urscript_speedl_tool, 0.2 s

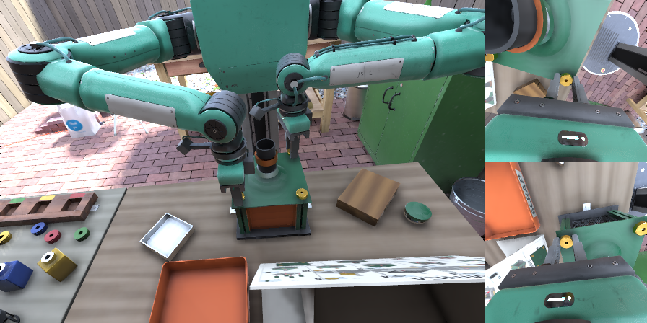R -61 418 363, -1 100 0, -1 0 100, 25. L 84 418 510, 0 100 0, -17 0 99, 25. Base. Camera 1392, -8 65 75, 99 12 0

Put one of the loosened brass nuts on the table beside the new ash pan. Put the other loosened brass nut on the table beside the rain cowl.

speedl(in_tool([0.002, 0.000, -0.003, 0.02, -0.02, -1.95]), a=5) # right
rq_move(255) # right
speedl(in_tool([-0.001, -0.003, -0.004, 0.00, 0.00, -1.95]), a=5) # left
rq_move(255) # left
set_base([0.000, 0.000, 0.00])
